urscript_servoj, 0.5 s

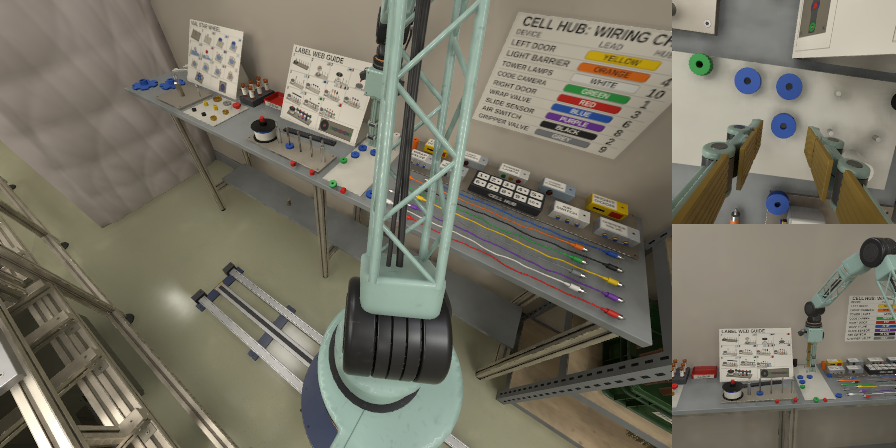R joints 60 33 104 0 43 -61, 407 -641 83, 0 0 -100, 1 -100 0, 52. Torso joints 48. Base. Camera 25 148 612, 37 -51 -77, -81 -59 0
servoj([1.0409, 0.5754, 1.8211, 0.0052, 0.7426, -1.0596])
rq_move(179)
set_torso([0.048])
set_base([0.000, 0.000, 0.0000])

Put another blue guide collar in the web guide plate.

servoj([1.0366, 0.6219, 1.8515, -0.0052, 0.6649, -1.0469])
set_base([0.000, 0.000, -0.0001])
